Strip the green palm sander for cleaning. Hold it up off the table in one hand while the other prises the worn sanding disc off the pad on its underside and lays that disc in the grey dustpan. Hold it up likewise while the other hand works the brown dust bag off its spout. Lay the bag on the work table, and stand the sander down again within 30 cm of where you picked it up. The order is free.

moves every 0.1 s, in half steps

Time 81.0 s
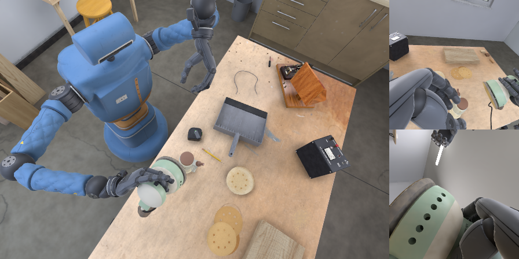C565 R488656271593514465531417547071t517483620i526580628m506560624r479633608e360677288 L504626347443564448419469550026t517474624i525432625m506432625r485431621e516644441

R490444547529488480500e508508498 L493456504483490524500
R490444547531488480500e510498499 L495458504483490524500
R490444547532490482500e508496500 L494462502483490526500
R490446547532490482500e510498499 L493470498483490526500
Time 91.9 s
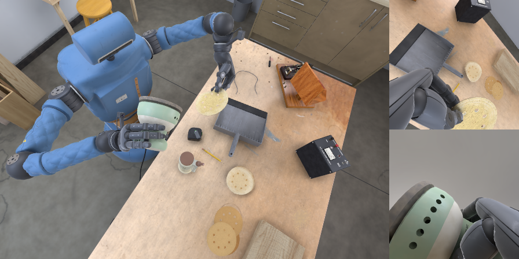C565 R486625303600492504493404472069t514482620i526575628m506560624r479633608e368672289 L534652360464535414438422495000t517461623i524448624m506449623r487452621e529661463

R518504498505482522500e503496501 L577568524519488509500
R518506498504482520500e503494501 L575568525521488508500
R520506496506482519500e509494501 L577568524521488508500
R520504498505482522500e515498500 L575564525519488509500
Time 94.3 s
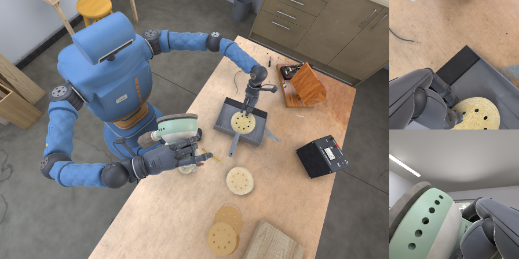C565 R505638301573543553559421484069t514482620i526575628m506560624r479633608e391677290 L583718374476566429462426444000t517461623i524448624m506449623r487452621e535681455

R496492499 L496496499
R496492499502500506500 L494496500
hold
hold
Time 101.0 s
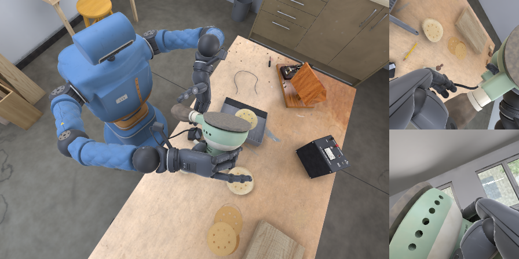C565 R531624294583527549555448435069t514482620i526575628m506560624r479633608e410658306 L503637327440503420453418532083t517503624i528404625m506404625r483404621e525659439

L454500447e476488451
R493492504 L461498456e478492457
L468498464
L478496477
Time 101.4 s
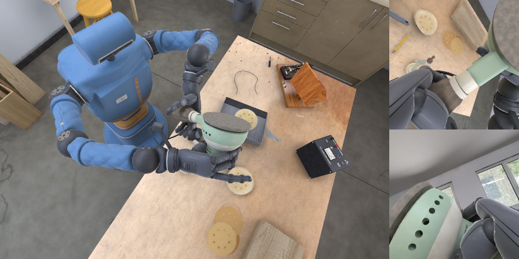C565 R531624294583527549555448435069t514482620i526575628m506560624r479633608e410658306 L495638317440503420453418532083t517503624i528404625m506404625r483404621e520656430

L486498488
L493496498498500501500
hold
L497496503
hold
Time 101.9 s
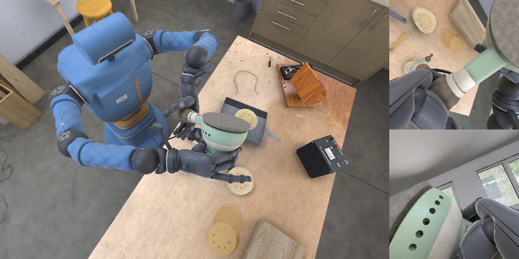C565 R531624294583527549556448436069t513482620i526575628m506560624r479633608e410658305 L494637316440503420453418532083t517503624i528404625m506404625r483404621e519656428

Lt501492500i500505500m500508500r501507500
Lt503479501i499514501m500513500r501514501
Lt504471501i499511501m500508502r501511501
Lt504470498i499514500m500514498r501514499
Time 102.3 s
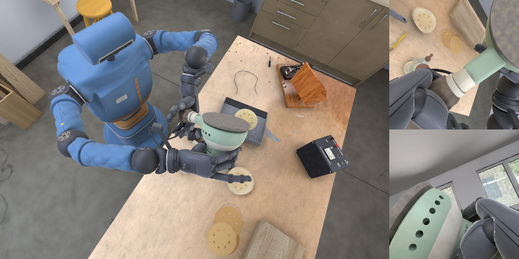C565 R531624294583527549556448436069t513482620i526575628m506560624r479633608e410659305 L494637316440503420453418532048t520480625i527416626m506414626r484416622e519656428

Lt505468492i499514499m500514497r501514498
Lt505468488i499514498m500514497r501513498
Lt505471485i499514498m500513496r501513497
Lt504473480i499513496m500513495r501513496
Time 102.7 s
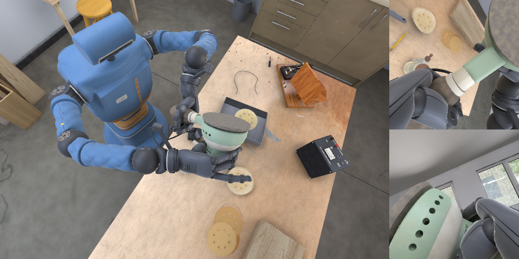C565 R531624294582527550556448436069t513482620i526575628m506560624r479633608e411659305 L494637316440503420453418532000t525447614i525433624m506433621r486432619e519656428

Lt504475478i499513496m500512494r501513496
Lt504478477i499513496m500512494r501512495
Lt504479477i499513495m500511493r501512494
Lt503482481m500510493r501511494
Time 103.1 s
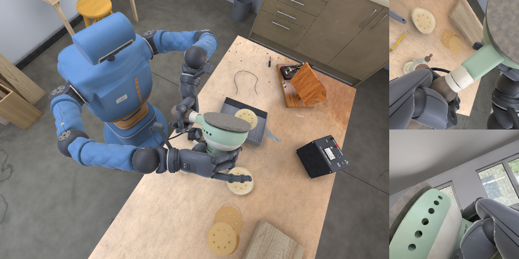C565 R531625295582528549556448435069t514482620i526575628m506560624r479633608e411658306 L494637315440503420452418532000t527438605i525435623m506449612r487445613e519656428

R493490504504502499500
Lm500509491r501510493
Lm500509492r501510493
R494490502 Lt503485484m500508491r501510492
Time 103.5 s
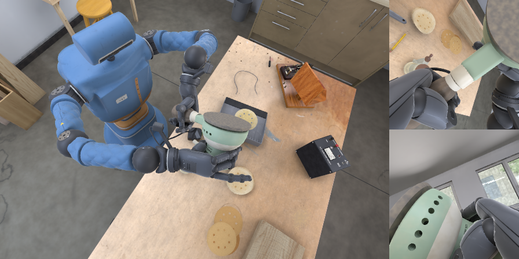C565 R531624295583527549556448435069t514482620i526575628m506560624r479633608e410658306 L494638316440504420452418532000t527436603i525435622m506460602r487455606e519656428

R494490502504502501500 L499498503501500504500t503484483m500507491r501509492
R492490502505504503500 L498500501504502505500t503484482m500507491r501508492
R492490502507506502500 L496506499506504506500t503484481m500506490r501508491
R493488504509506501500 L494510495511506507500
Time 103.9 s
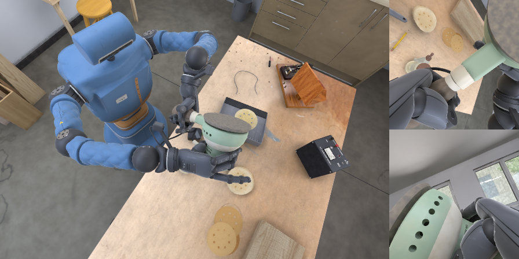C565 R531625294583527548555450433069t512483620i526575628m506560624r479633608e410657306 L494638315438505422454417531000t528435601i525436622m506466591r488462598e518656427

R494488506511506503500e499482511 L492514494513508508500
R494486506512506505500e498478515 L489514493513508508500
R497486509513508507500e501480516 L489516491514508510500m500504490r500506491
R497484511514508506500e502474520 L488518489516510510500m500504490
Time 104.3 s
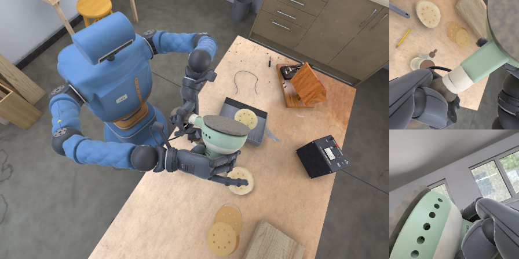C565 R531625294584526548554455429069t510483619i526575628m506561624r479633608e408655306 L493641313435509425459413525000t528434599i525433622m506470584r488465592e517656424

R498484513514508506500e501472523 L488522489516512510500m500503490
R496492501511510507500t503507502e502476520 L491508497511510509500m500503490r500503496
R494490502508508506500e504488513 L494506500511506507500t502486483m500503490r500503495
Rt501504502e506494511 L494502502508504504500t502486482m500502490r500503495
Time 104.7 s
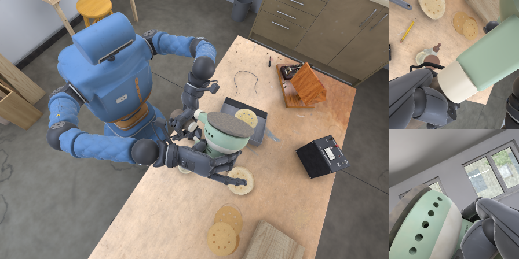C565 R531625294585527545552460425064t511488621i526575628m506561624r479633608e406650309 L492644312430511430465408520000t529433597i525432622m506470579r488467589e513657418

Rt502500501
R495486506504502501500 L497498503500502500500
L497498503
hold
L495498504
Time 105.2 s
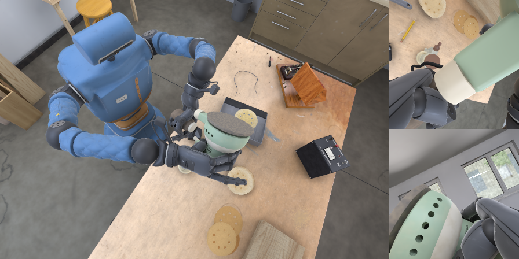C565 R531625294586526545552460424071t509481619i526575628m506561624r479633608e406649309 L491644312429512431465408520000t529432595i526431622m506470577r488468588e513657417

L491498511
L488500521
L486498534
R495494504 L485490547
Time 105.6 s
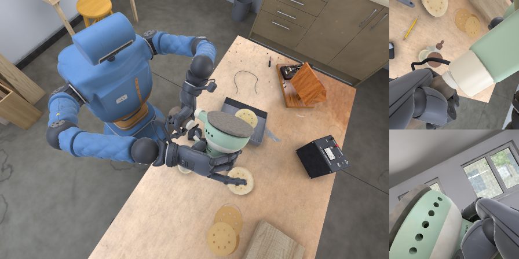C565 R531624294586526544551460424071t510481619i526575628m506561624r479633608e406649309 L489645315429512431465408520000t529431594i526431622m506470577r488468588e515657420

R487496500499500503500 L492476553
R479498494494498500500 L498466555
R467504483486494496500 L507468555504498499500
R456510474479490494500 L516478556508496498500e507482536
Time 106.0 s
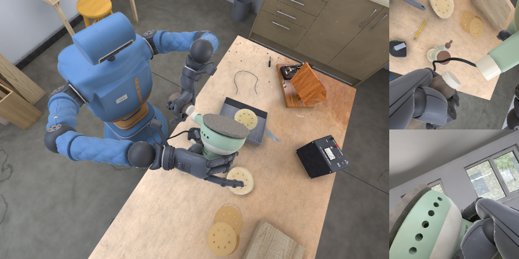C565 R528626292585527545552454428070t510481619i526575628m506561624r479633608e403652305 L490640326430512430465408519000t529431593i526431622m506470576r488468588e519656428

R447514464475488493500 L526502563515494493500e511486543
R439516460470486491500 L537526570522490491500
R437518461468486491500 L544544574526488490500
R437518459468486491500e494570475 L548554573530488488500
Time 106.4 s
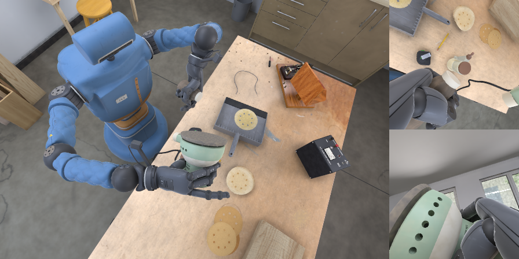C565 R516631283583532545554435446070t510482619i526575628m506561624r479633608e398668295 L498645340436527428459409503000t529431593i526431622m506470576r488468588e522654439

R438516463468486491500e497556482 L549554575532486488500
R436516464468484491500e501544489 L549554575532486488500
R441518464468484491500e510538497 L551556574532486488500
R446518467466486492500e513524502 L550556572532486488500
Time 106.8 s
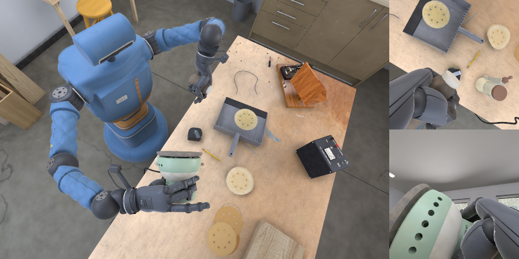C565 R503637272582536544552420470070t511482619i526575628m506561624r479633608e396680291 L510659356447549431453415477000t529431593i526431622m506470576r488468588e525656449

R455522476465490496500e514512504 L547554575530486488500
R467526481466494498500e512502505 L548556573530486488500e505502536
R481530487465498503500e512496505 L549558569532486488500e496486539
R489530493464500505500e510494505 L544562566532486488500e494482533
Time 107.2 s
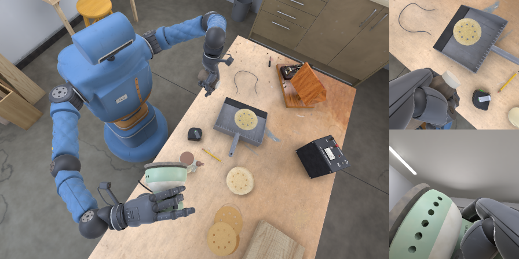C565 R496644266582545536549413495070t512482619i526575628m506561624r479633608e396683291 L521673371459568439450427453000t529431593i526431622m506470576r488468588e526655459

R494532495464502505500e505498503 L537572558532486488500e495486523
R496534493464506505500e500502500 L531582545532486488500e497496509
R496534493463506508500e498502501 L523590535529484487500e500494494
R496534493463506508500e498504501 L517594528530486488500e503498482
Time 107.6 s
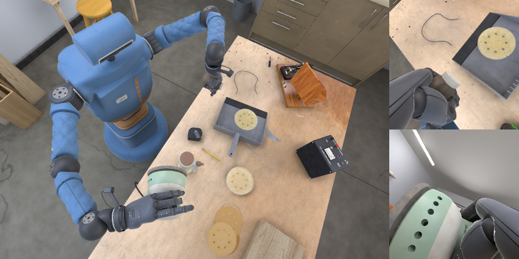C565 R496654262582555518552416519070t513481619i526575628m506561624r479633608e394684290 L529692382472583453451445433000t529431593i526431622m506470576r488468588e525654464

R496532495464504505500e496506499 L512592526530486488500
R498536492464504505500e494508500 L511590522526486490500
R498534492464506505500e494508500 L509578516520490491500
R494530495464506505500e490510501 L506560513513496494500
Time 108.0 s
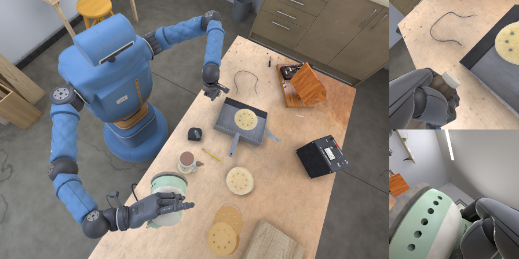C565 R497664259581559498555426539070t514481619i526575628m506560624r479633608e391688289 L533712386482593468454463419000t529431593i526431622m506470576r488468588e527657459

R492532496462506506500e492514500 L501546510506498498500
R498538492462506506500e492514500 L499536504
R499536490464506505500e491512499 L499522503
R498536492464506505500e489514499 L499512503
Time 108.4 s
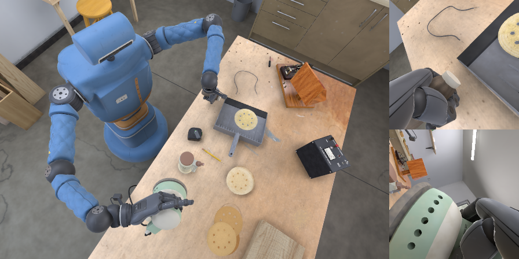C565 R497674256579557477558441556071t515481619i526575628m506560624r479633608e387692288 L533721387483594470455466418000t529431593i526431622m506470576r488468588e528659458

R498538492464506505500e489514499 L499504503
R498536494462504506500e490514501
R498538492462506506500e490518501
R498536492464506505500e490516501
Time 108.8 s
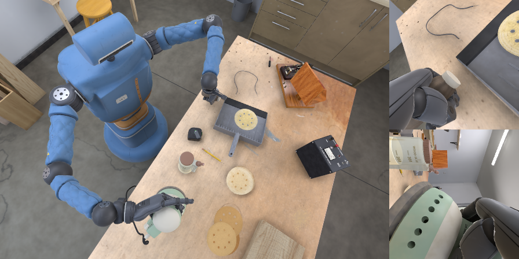C565 R497684252577549458562461568071t516481619i526576628m506560624r479633608e383696287 L533722387483594470455466418000t529431593i526431622m506470576r488468587e528660458

R498536492464506505500e490520503
R498538492464506505500e492516500
R498540494466504504500e492520502
R498542494470504505500e494520502
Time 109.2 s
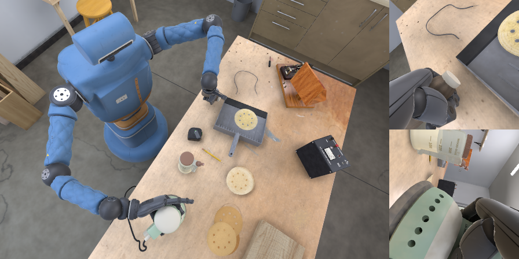C565 R497695249574537443566481573071t516481620i526576628m506560624r479633608e379701287 L533722387483594470455466418000t529431593i526431622m506470576r488468587e528660458

R499538496480502504500e497516503
R497534499489502504500e501518504
R497522503e503514503
R497512505497500503500e505508503
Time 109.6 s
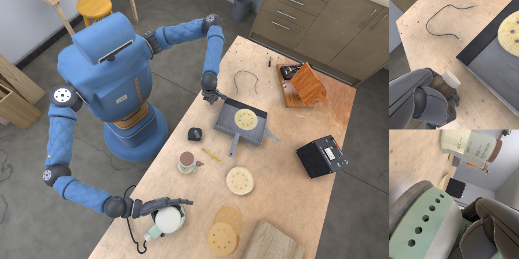C565 R497704248572531438567489573071t516481620i526576628m506560624r479633608e377705287 L533722387483594470455466418000t529431593i526431622m506470576r488468587e528660458

Re507502502
R497492505
R497490505
hold
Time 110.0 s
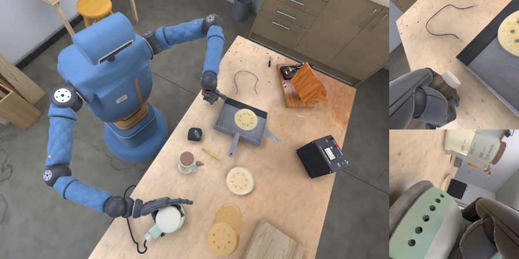C565 R497705248572531438567490573071t516481620i526576628m506560624r479633608e377706287 L533722387483594470455466418000t529431593i526431622m506470576r488468587e528660458

hold
hold
R499488504
R501488504
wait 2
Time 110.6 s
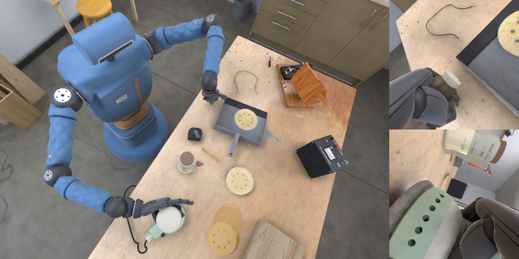C565 R498705248572531438567490573071t516481620i526576628m506560624r479633608e378706287 L533722387483594470455466418000t529431593i526431622m506470576r488468587e528660458

hold
R497492505497500503500 L499498503503500497500t501494494i499509498m500501497r500501499
R497496505493500504500 L501500502507500496500t500500501i500501500m500500499r500501500
R497500503489500506500 L504500499510500493500t500501500i500499500m500499500r500499500
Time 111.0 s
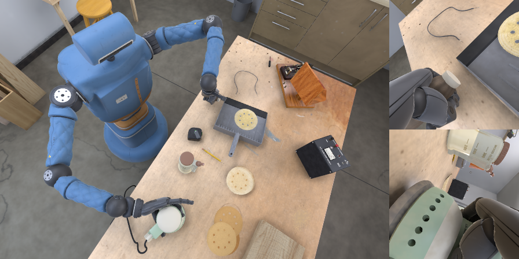C565 R498706248572529437568493573071t516481620i526576628m506560624r479633608e378706287 L533722387485595474454470417000t529432593i526429623m506470577r488468588e528659456

R499502503487498506500e507498502 L505500496514500491500t500501501i500499500m500499500r500499500
R499504504489498506500 L505502494518500490500t500501501m500499500r500499500
R497502505493500504500 L505502494516500491500t499502503i500501500m500499502r500498502
R497502505 L504500499512500492500t495520518i500500501m500488524r499484519
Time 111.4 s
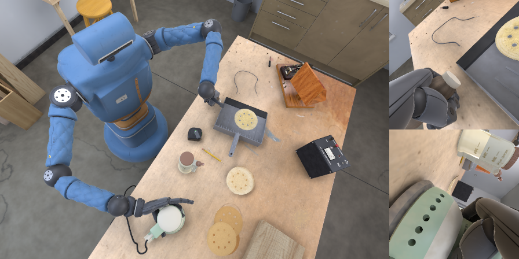C565 R498708248571526435567500574071t517481620i526576628m506560624r479633608e377706287 L535723386492599485452483414000t528435596i526429623m506468581r488465591e527658448

R497500505 L503498501509500495500t491536527m500468541r498473525
R497498505 L501498502t490542522i500499501m500471532r498475520
Lt495519509m500485512r499486508
R497494505 Lt496521504i500497501m500482509r499483508
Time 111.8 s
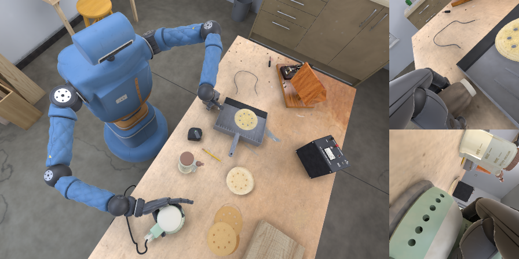C565 R498709248571526435567499574071t516481620i526576628m506560624r479633608e377707287 L535723386493599488452486413022t519472622i526428624m506440617r486438616e526658445

Lt498506501i500500501m500488507r499487506
Lt499495500i500506500m500492505
R499492503 Lt500491499m500507500r501506500
Lt500496500i500505499r501510500
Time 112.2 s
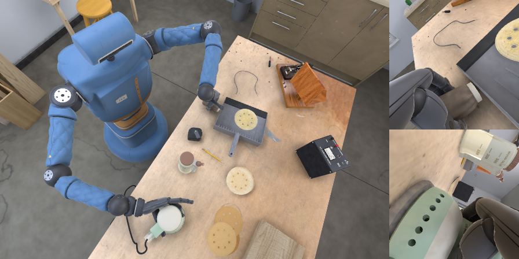C565 R497709248571526435567500574071t516481620i526576628m506560624r479633608e377707287 L535723386493599488452486413031t517477623i526428625m506431625r485430621e526658445

Lt500499500i500504499m500506500r501509500
R499498503499500498500t497505502i500496500m500490495 Lm500503500r500501500
Rt498499499i501512498m500502498 Lr500501500
R499496503t499491495i504535491m500530500r500500498 Li500501500
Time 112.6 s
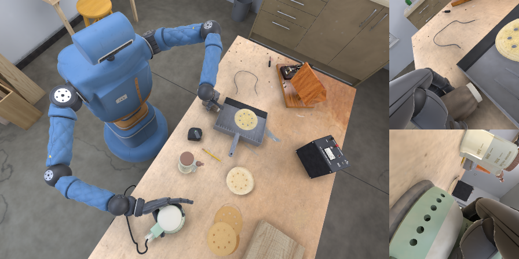C565 R497710247571525434568499573080t515478618i527583627m506565625r479633608e377708287 L535723386493599488452486413031t517479623i526430624m506433625r486433622e526658445

Rt502488492i505547482m500550494r500501497
Rt502487490i504535484m500561483r500498497
Ri502517489r500499497
Rt499496495i501509493m500520489r500498498
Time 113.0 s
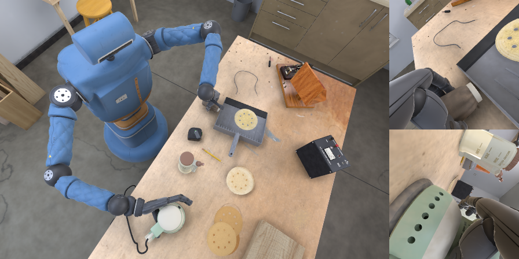C565 R497709248572524435568499574096t518464608i531625610m506627610r479631604e377708287 L535723386493599488452486413031t517479623i526430624m506433625r486433622e526658445

Rt498497496m500506496
hold
Rm500501499 Li500502500m500503499r500502499
Rt497499498 Lt500497500i500501500
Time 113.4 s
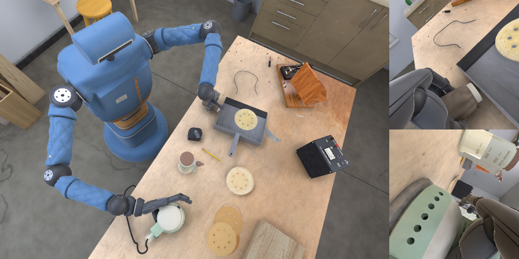C565 R497709248572524435568499574096t518463606i532630607m506631608r480631604e377708287 L535723386493599488452486413031t517479623i526430625m506434625r486434621e526658445

Lt500498500
hold
Rt497499498 Lt500499500m500501500r500500499
R498500507 Lr500499500
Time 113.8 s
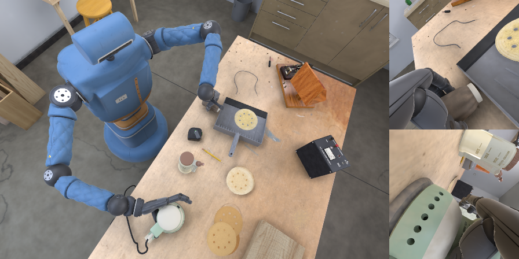C565 R497709248572524435568498574096t518463606i532630607m506631607r480631604e377708287 L535723386493599488452486413031t517480624i526430625m506434625r486434621e526658445

R495500510 Lt500501500i500499500m500499500
R487498519t497499498 Lr500499500
R477494528e476486497 Lt500502500i500498500m500498500r500498500
R467488534 Lt500503500i500497500m500497500r500497500
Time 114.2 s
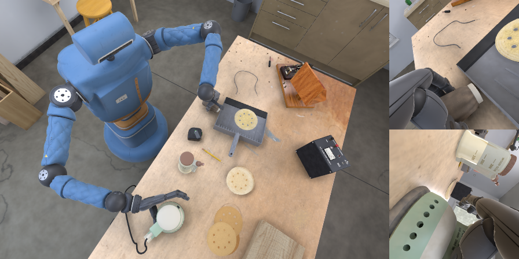C565 R494708251572525435567499574096t516464606i532630607m506631607r480631604e373706287 L535723386493599488452486413035t517481624i526429625m506432625r486432621e526658445

R460484538 Lt500505500i501495500m500494500r499494500e493490492
R456480541 L499496503t500509500i501490500m500486500r499488500
R458472540 L499490503t500513500i501486500m500484500r499487501e492488494
R463460537t501498499 L499480503t500515500i501484500m500483500r499485500e492488494
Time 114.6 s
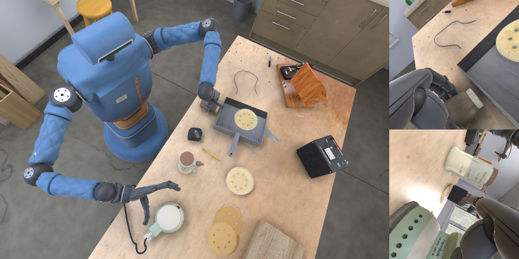C565 R485703259572525435568499574096t515464606i532630607m506631607r479631604e362702287 L535722386493599488452486413060t517493624i527415625m506417625r484418622e525655445

R466448532t502499499 L499468503t500510500i501490500m500488499r499487500e493488498
R471436528t502500500 L499452503496500501500t500504500r499491499e494486506
R474436525 L499440503492500502500i500499500e492482513
R483450518 L501432504485500507500
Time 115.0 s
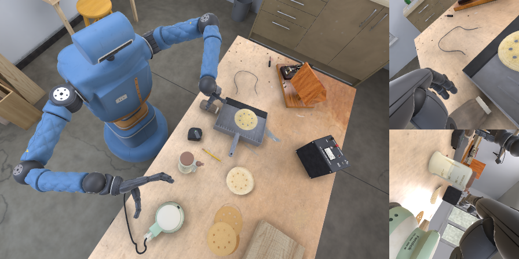C565 R479691265571525435568499574096t517463606i532630607m506631607r479631604e356697287 L535712386491598484452482414075t517499624i528408625m506407624r483407621e523651447

R490466514 L502428506479500513500
R494480508 L502432508473500515500
L500438508473500515500
L500452506479500513500
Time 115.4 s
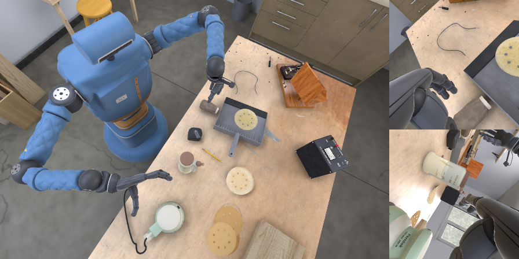C565 R478688266571526435568499574096t517464606i532630607m506631607r479631604e356696287 L535698386481592466455461419075t517499624i528408625m506407624r483407621e523650457

L501466504486500509500
L499482503492500502500
hold
L498498501500500500500
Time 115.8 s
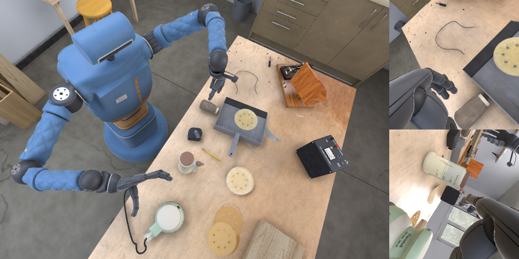C565 R478688266571526435568499574096t517464606i532630607m506631607r479631604e356696287 L535695386479590462456456421075t517499624i528408625m506407624r483407621e523650461

hold
L499498503
hold
hold
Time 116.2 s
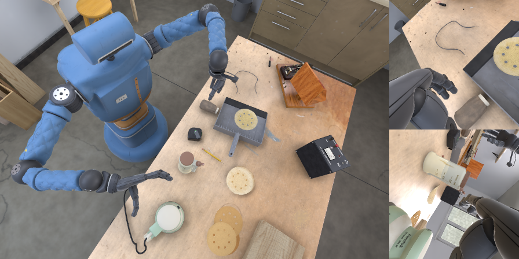C565 R478688266571526435567499574096t517464606i532630607m506631607r480631604e356696287 L535695386479590462456456421075t517499624i528408625m506407624r483407621e523650460

hold
hold
hold
hold
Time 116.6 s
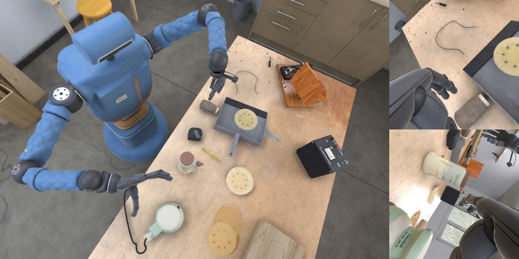C565 R478688266571526435567499574096t517464606i532630607m506631607r479631604e356696287 L535695386479590462456456421075t517499624i528408625m506407624r483407621e523650460

hold
hold
hold
hold
hold
hold
R499498503
done
